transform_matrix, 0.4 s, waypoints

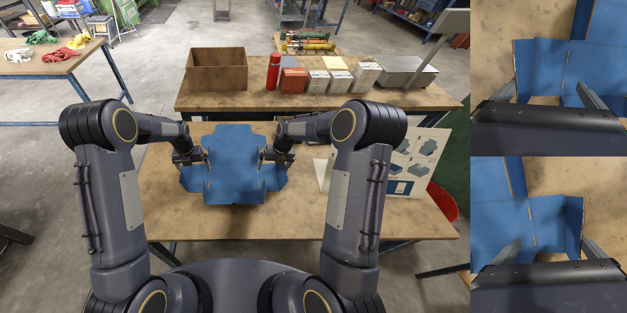R 538 -163 77, 0 11 -99, 2 -99 -11, 110. L 533 174 76, 0 -12 -99, 2 -99 12, 110. Base. Head 0 50. Camera 51 0 737, 64 0 -77, 0 -100 0
right matrix: 1.000 0.015 -0.002 0.538 0.016 -0.994 0.112 -0.163 0.000 -0.112 -0.994 0.077; gripper: 0.110
left matrix: 1.000 0.018 0.001 0.533 0.018 -0.993 -0.115 0.174 -0.001 0.115 -0.993 0.076; gripper: 0.110
base: 0.000 0.000 0.000
head: -0.002 0.873

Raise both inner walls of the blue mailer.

right matrix: 1.000 0.021 -0.009 0.537 0.023 -0.971 0.238 -0.121 -0.004 -0.238 -0.971 0.109; gripper: 0.082
left matrix: 1.000 0.017 0.007 0.533 0.018 -0.971 -0.240 0.133 0.002 0.240 -0.971 0.109; gripper: 0.082
